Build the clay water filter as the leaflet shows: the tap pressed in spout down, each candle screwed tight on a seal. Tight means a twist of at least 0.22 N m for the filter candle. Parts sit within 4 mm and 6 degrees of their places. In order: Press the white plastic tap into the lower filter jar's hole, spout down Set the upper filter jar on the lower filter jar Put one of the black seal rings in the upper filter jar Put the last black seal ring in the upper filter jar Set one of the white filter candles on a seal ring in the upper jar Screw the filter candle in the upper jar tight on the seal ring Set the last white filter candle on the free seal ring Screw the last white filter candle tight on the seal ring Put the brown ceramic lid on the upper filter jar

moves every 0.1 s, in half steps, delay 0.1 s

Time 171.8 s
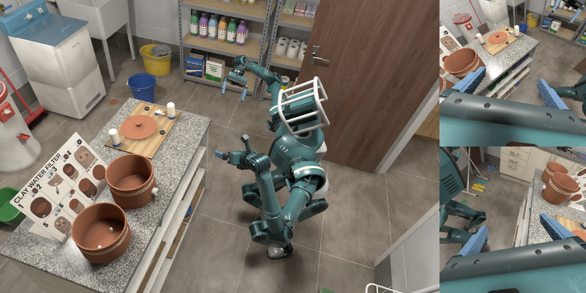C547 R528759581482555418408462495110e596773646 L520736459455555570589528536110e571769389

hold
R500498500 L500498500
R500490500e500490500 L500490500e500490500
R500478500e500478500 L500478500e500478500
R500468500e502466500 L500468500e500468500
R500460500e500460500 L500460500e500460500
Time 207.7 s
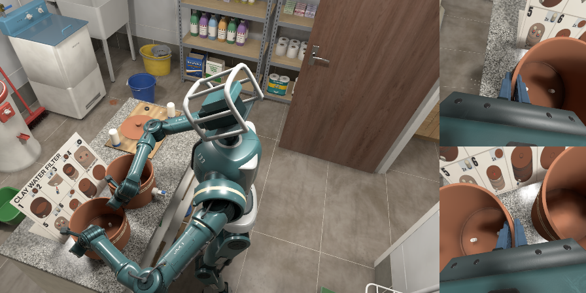C547 R394794431448583521535499594009e438741492 L373792382448582524540498592008e461734324

R505404507 L499404504
R504402511 L501404506e496460497
R505404517 L503404513e494462501
R508410530e494440529 L505410524
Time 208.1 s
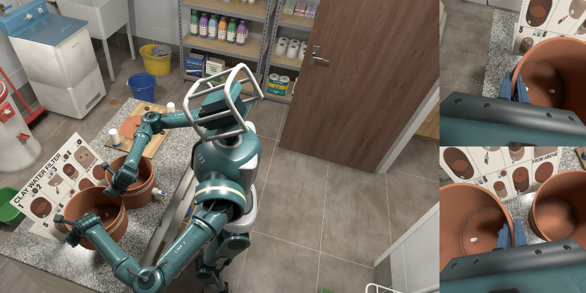C547 R394775432448583521535499594009e436732495 L374774383448582524540498592008e461727323

R514420542e496432540 L509420537
R516434559499506504500e503434556 L514434552
R520448572e508436569 L517446567
R523462587e516442581 L518462579
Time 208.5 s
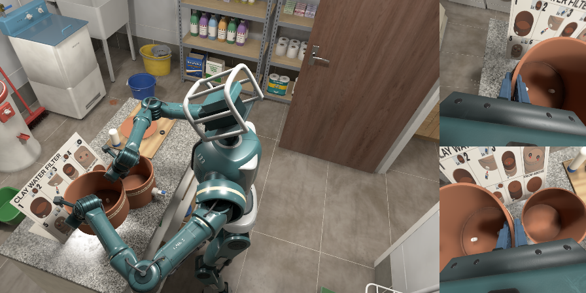C547 R396760442448583520535499594009e435719504 L376759393448582524539498592008e458722325

R525474595e522466590 L522474588
R528486600e527490594 L523486593
R528490600e534498593 L523490593
R526494598e540498590 L524494591
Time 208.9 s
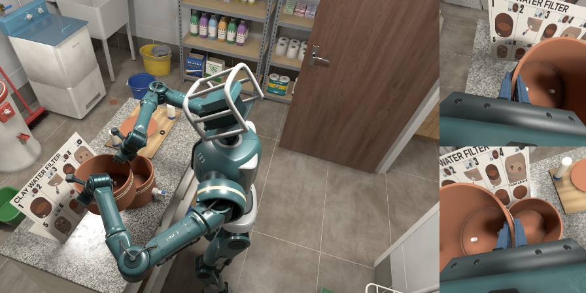C547 R401757462447583520535499594009e439712523 L380756413447582524540498592008e449719334

R525494593e545502587 L523494587
R522494580e542500570 L519494574
R519494563e537504557 L514494558
R515494544e527502536 L511494537
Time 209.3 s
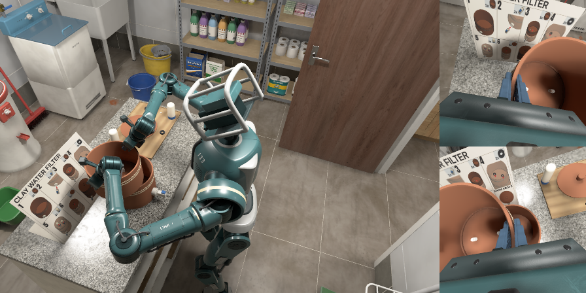C547 R405757480447583520535499594009e448712541 L385756431447582524539498592008e441719347

R510494529e518500522 L506494522
R507492516e510498512 L502492509
Re503498505
hold
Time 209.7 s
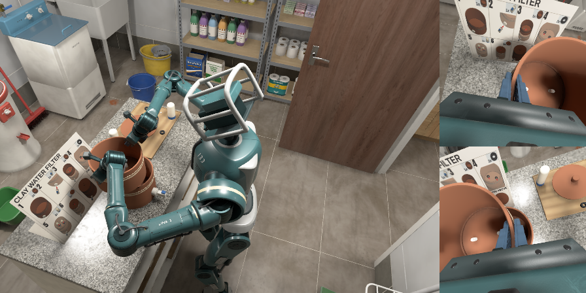C547 R406757486447583520535499594009e453713547 L386756437448582524540498592008e438718352

hold
R507496508 L502494500
R511498517 L506496509
R518500532 L513500525
R522502541 L519502535
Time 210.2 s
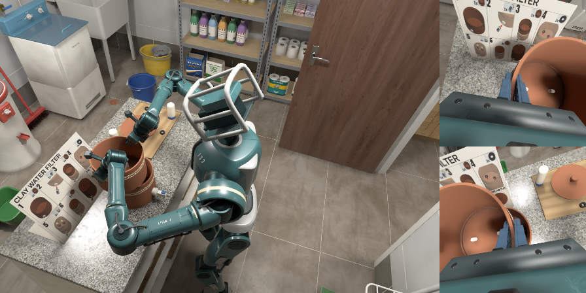C547 R407758488447583520535500594009e454713549 L387756439447582524540498592008e438718353

R524506542 L519506535
R521510537 L516510530
R515514524 L510514519
R510518512 L505518507
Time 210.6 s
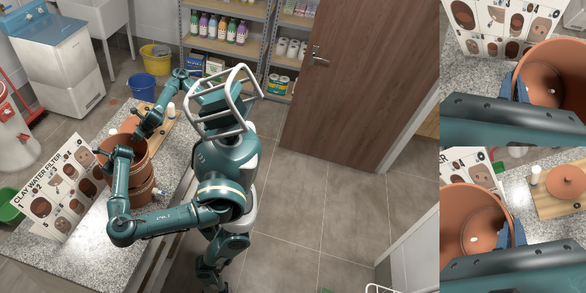C547 R411761496447582520535499594009e461715556 L391759447447581524540498592008e435720360

R505518505 L502518498
R504514503e500504500 L501514496
R504510501e500500502 L501510496
R504504501e498500500 L499504496
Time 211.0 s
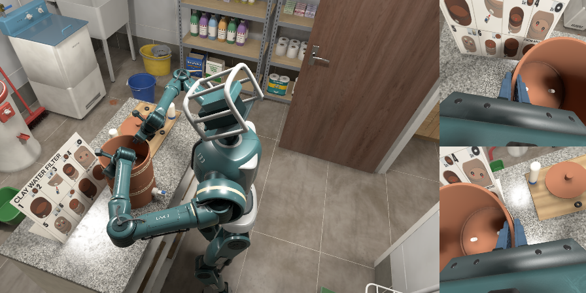C547 R412766497447582520535499594009e463717558 L391764448447582524540498592008e435722361

Re496502497 L499502494
hold
hold
R502494498500500500500 L500500500500500500500
hold
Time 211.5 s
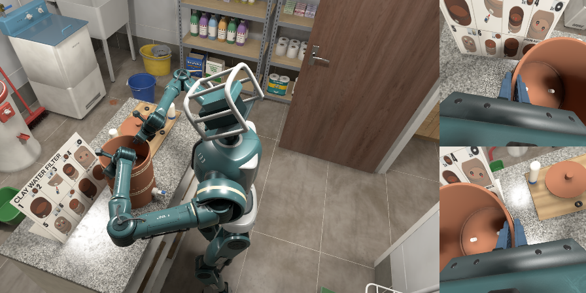C547 R412766497447582520535500594009e463718558 L392764448447582524540499592008e435722362

hold
hold
R502494498500500500500 L500500500500500500500
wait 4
R500500500500500500517 L502500500500500500518
hold
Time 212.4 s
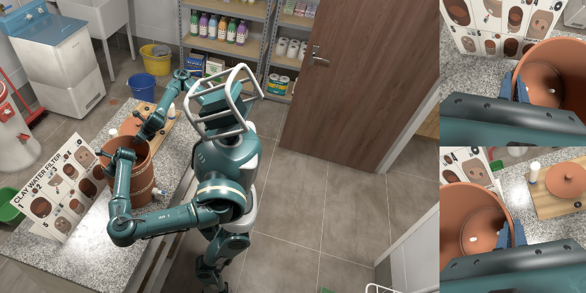C547 R412766497447582521535499594009e463717558 L392764448448582524541499591008e435722361

hold
L500500500
hold
hold
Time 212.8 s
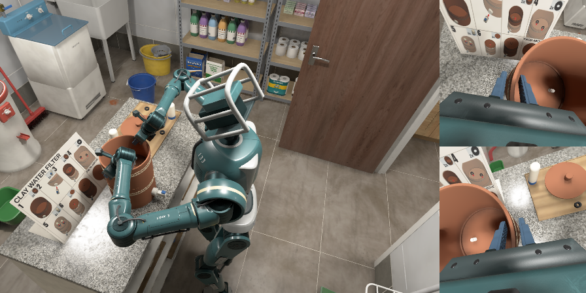C547 R412766497447582521535499594026e463717558 L392764448448582524541499591026e435722362

hold
hold
R500496500498504500500 L498488498498492502500
R500488500498506502500 L497474493
R500472502 L499452496
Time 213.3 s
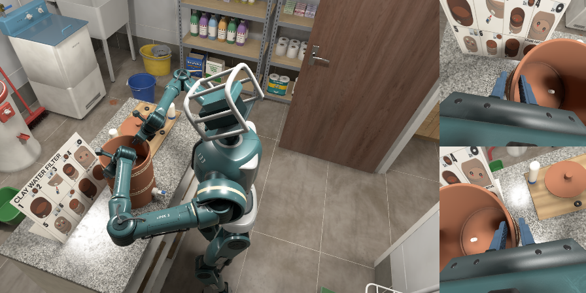C547 R412765497448583521536500593026e463717558 L391763448446582522538500593026e434722362

R502460500 L501436494
R502452500 L506432481
R501448504 L512442464
R501452513499502496500 L521460439
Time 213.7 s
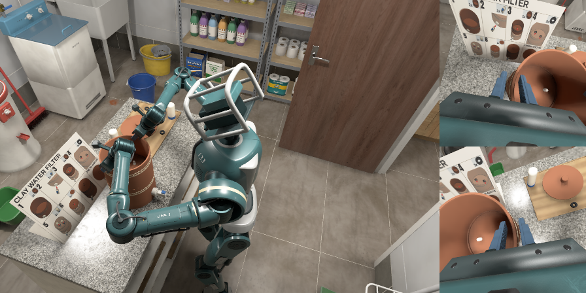C547 R412756498447582521537500593026e463714558 L392750445446582522538500593026e435716361

R503460523497504493500 L527478420
R505472536494504489500 L530492408
R506484548491504486500 L530498406
R507494555491504484500 L529500410e554504417
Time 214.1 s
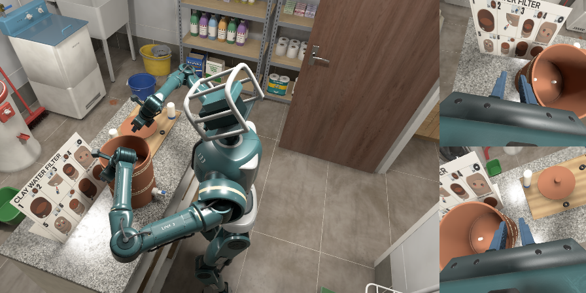C547 R413749503453586519539501592026e467712561 L398745428446581522538500593026e441714346

R507500553491506484500 L528502418e556498426
R505502542494504489500 L522502435e546502446
R504502528498502491500 L515500458e532502466
R503502513499502496500 L506500479
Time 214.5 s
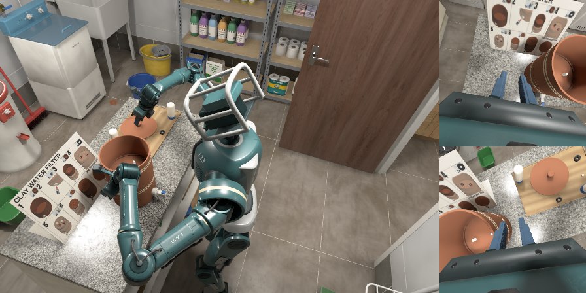C547 R414749513462591516542502591026e476712566 L404745412446581522538500593026e453715330

hold
R500500502500500500500
hold
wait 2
B499497503
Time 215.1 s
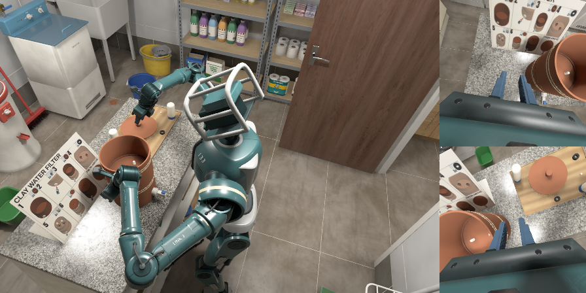C547 R415749515464592515543502590026e477713567 L404745410446582522538500593026e455715328

B496492508
R500500500 B493487513
B491481518
B490476523
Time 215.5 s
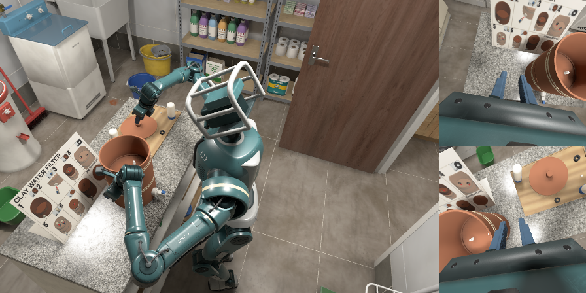C547 R415749515463592515540502592026e476713568 L407745411446582520535500594026e459715329

B488472527
B486469530
B484466533
B484464535
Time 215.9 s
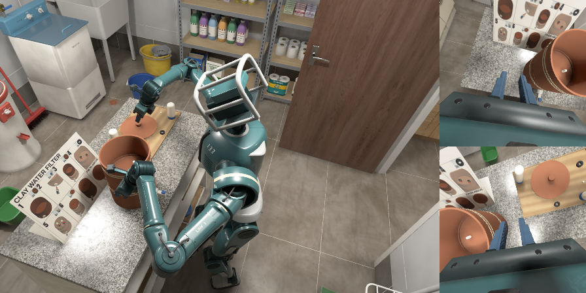C547 R414749518462592511532502595026e471713576 L416745414444582516527500596026e473715336

B484463535
B484463535
B484464535
B485465534
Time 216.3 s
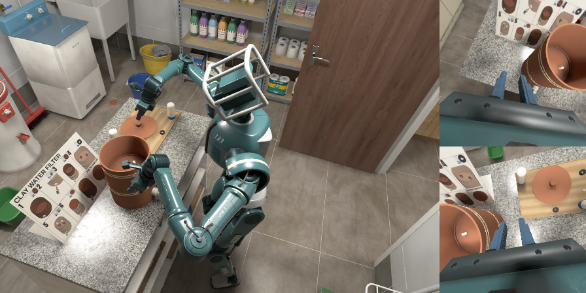C547 R414749522461592507522502597026e464713585 L426745418443582510517500599026e491715347

B486468531
B487472527
B489476523
B491480519
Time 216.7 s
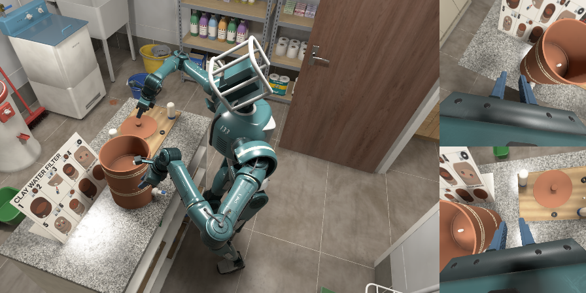C547 R413749525461592504513502599026e457713593 L435745423442582504508500600026e507715359

B493485515
B496491509
hold
hold
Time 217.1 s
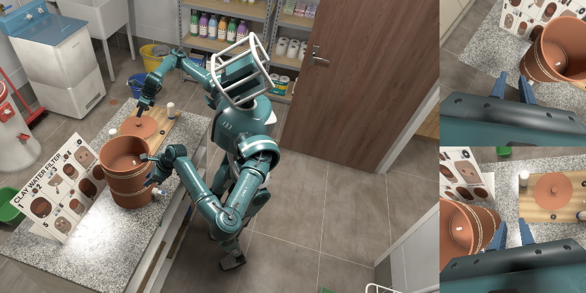C547 R413749527460592502510502600026e453713596 L438745425442582502504500600026e514715365

hold
hold
hold
R502512509500500498519
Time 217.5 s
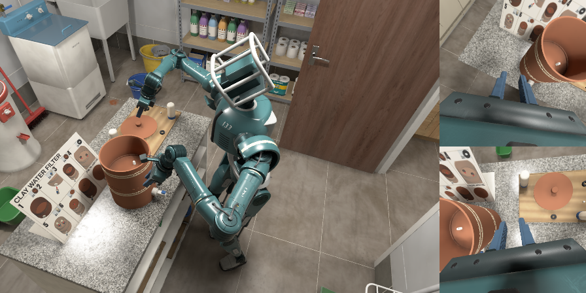C547 R413749526461592502510502600026e453713596 L438745425442582502504500600026e514715365

R506526522499502494500
R512546539498502489500
R516562552499502487500
R518572559499504485500
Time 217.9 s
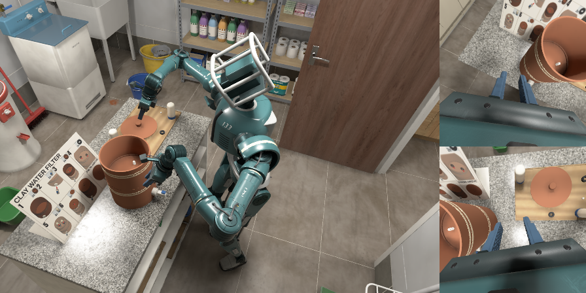C547 R414756533466594502511502599045e457715600 L438745425442582502504500600026e514715365

R518576561497504485500
R519576563497504483500
R519576565497504483500
R519576565497504483500
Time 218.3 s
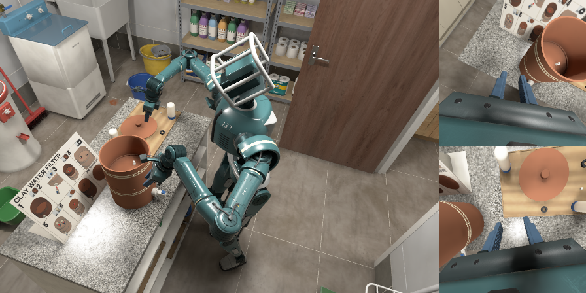C547 R418772546477597502514502599045e468720609 L438745425442582502504500600026e514715365

R519578563499504485500
R519576563499504485500
R519576563497504483500
R519576563497504483500
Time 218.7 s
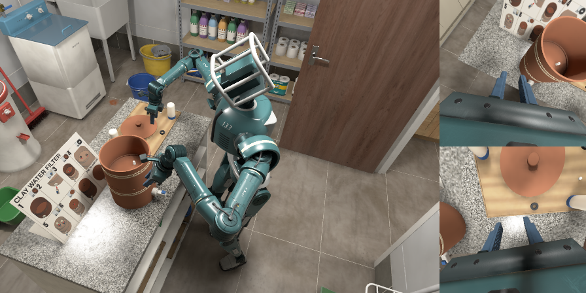C547 R422789560488599501517501598045e477721614 L438745425442582502504500600026e514715365

R517576563499502485500
R518576561499502485500
R517578557499504485500
R513574544498504489500
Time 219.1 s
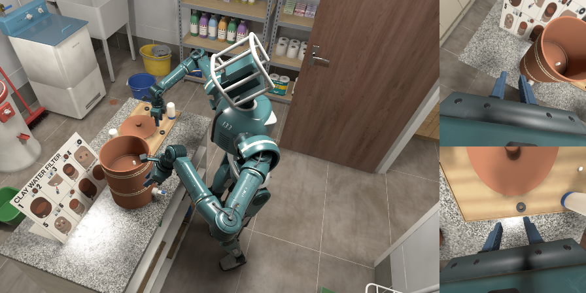C547 R426806573500600500519500598045e481722616 L438745425442582502504500600026e514715365

R508570528499502494500
R505554515499500496500
R503534505
R502516500
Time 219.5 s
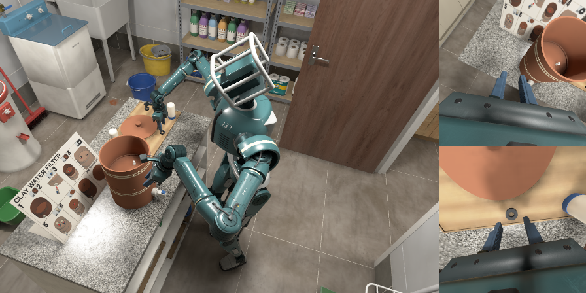C547 R428819579506600499521500598045e479724615 L438745425442582502504500600026e514715365

hold
hold
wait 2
R498506500
R498514498
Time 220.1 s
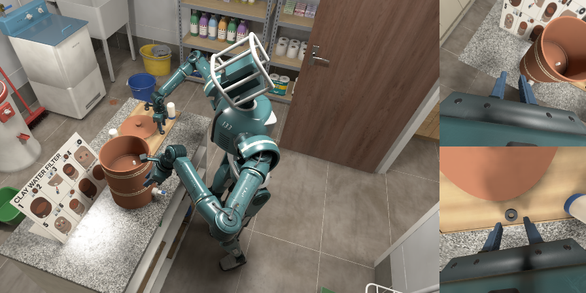C547 R428820579505600499521500598045e478725615 L438745425442582502504500600026e514715365

R498526498
R498534498
R498534498
R500530498502500500500e483502492
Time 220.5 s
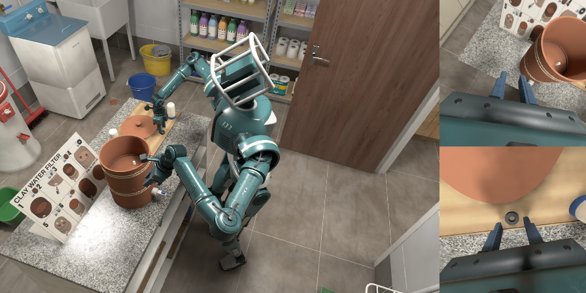C547 R428825579505600499521500598045e476726613 L438745425442582502504500600026e514715365

R500522498
R498512498
R502508500
hold
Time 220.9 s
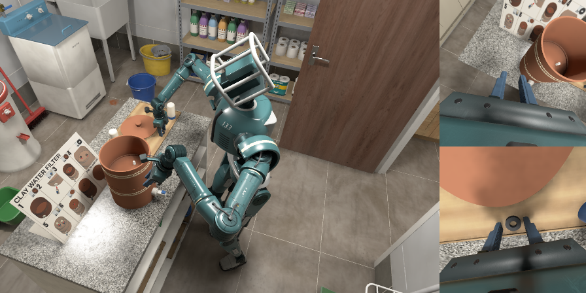C547 R428830578505600499521499598045e473727612 L438745425442582502504500600026e514715365

hold
R502504500500500500475
hold
hold
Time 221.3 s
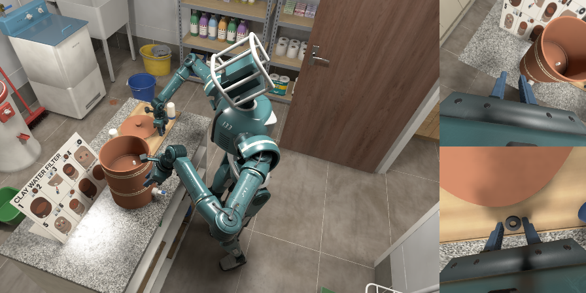C547 R428830578505600500521499598036e473727612 L438745425442582502504500600026e514715365

hold
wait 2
R500490500
R500474500
R496448499
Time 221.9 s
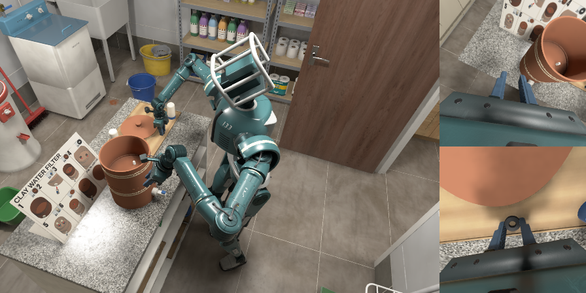C547 R428829578505600500521499598029e473727612 L438745425442582502504500600026e514715365

R495426495500496500500
R495414485502490500500
R492412472502484500500
R488412459502476500500
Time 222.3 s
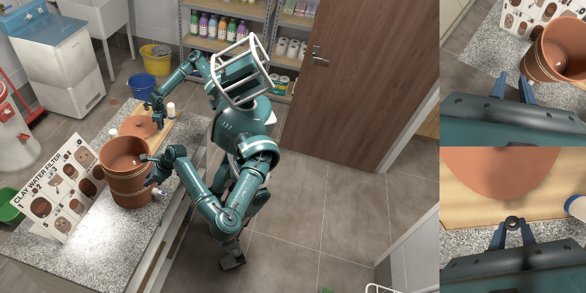C547 R427815577504600500517499598029e478724615 L438745425442582502504500600026e514715365

R488414448502468500500
R488416440504464499500
R487418436504464499500
R485418434502464498500
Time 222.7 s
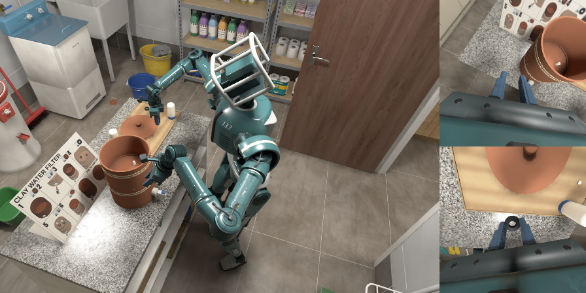C547 R425796566504600503496498600029e476722614 L438745425442582502504500600026e514715365

R488420432500462498500
R488422430500462498500
R489426428501462496500e445482462 Le500502500
R489428424499464494500e442476453
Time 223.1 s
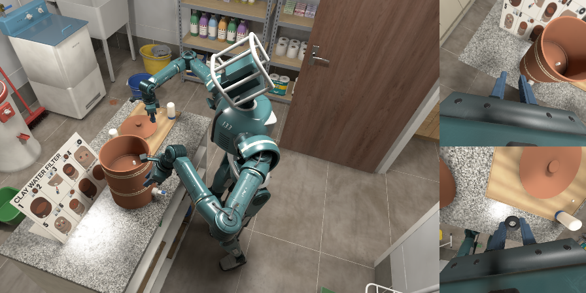C547 R422779551504600505468497595029e466721608 L438745425442582502504500600026e514715365

R492430421497464493500
R495436415496464491500
R494440413494464491500
R493446409496464491500
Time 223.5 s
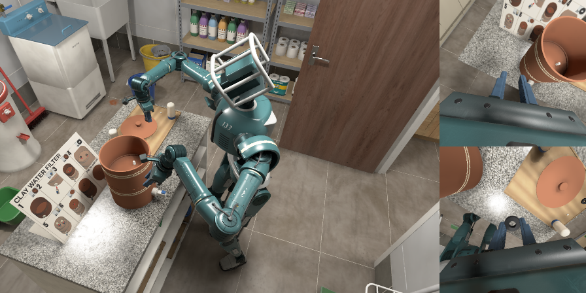C547 R420764534508600504444501583029e453716597 L438745425442582502504500600026e513716365

R491452406495464493500
R486460403496464497500
R482468402496464501500
R479478404497464504500e466468411
